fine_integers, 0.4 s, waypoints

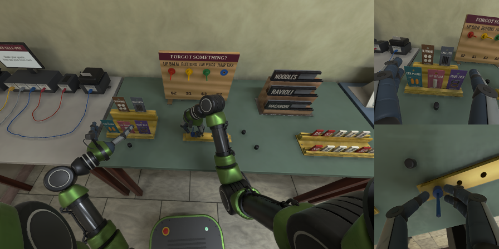R 533 -50 49, 0 0 -100, -34 -94 0, 28, tips 0 -23 145, 12 22 147, -12 22 146. L 486 281 182, 98 -8 -17, -9 -100 0, 126, tips 0 75 145, 12 -74 147, -12 -74 147. Base. Head -3 54. Camera 106 -3 703, 59 -3 -81, -5 -100 0
53327,-5004,4906,-30918,5501,11,2754,0,-2280,14519,1152,2178,14666,-1151,2190,14643,48567,28140,18215,23616,-1030,19874,12610,0,7518,14543,1152,-7409,14653,-1151,-7409,14653,0,0,0,-478,9388

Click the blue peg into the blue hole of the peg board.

53362,-4989,4470,-30928,5555,42,2588,0,-2092,14522,1151,1933,14663,-1152,1945,14640,48569,28128,18218,23617,-1032,19875,12610,0,7519,14542,1152,-7410,14652,-1151,-7410,14652,7,-4,0,-483,9387
